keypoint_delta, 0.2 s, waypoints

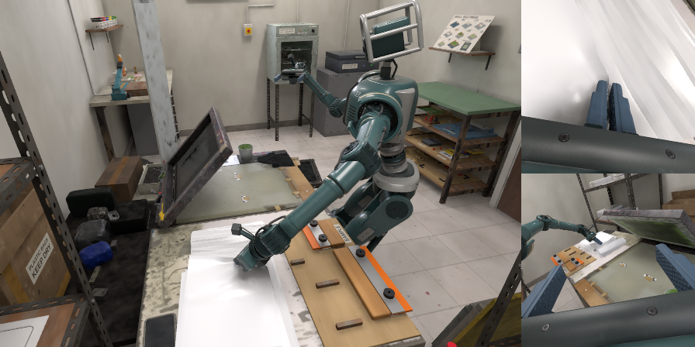R 125 326 1594, -38 7 -92, -92 5 38, 110. L -77 672 717, -50 73 45, 57 -12 82, 5. Base. Camera 701, -1 47 88, 100 2 0

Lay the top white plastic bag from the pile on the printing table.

R500500500 L500501498503500504498502497 B500500500
